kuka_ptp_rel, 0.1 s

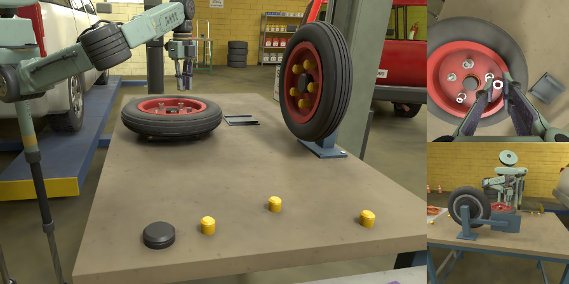R joints 22 108 -73 95 -71 104 -67, 664 234 152, 2 0 -100, 58 82 1, 16. Torso joints 619. Base. Camera 914 -836 357, -12 93 -35, 99 14 3

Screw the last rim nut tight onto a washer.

PTP_REL {A1 3.79, A2 0.30, A3 1.03, A4 3.77, A5 1.35, A6 -0.46, A7 -6.14}
GRIP(10.6)
SET_torso({t1 0.9})
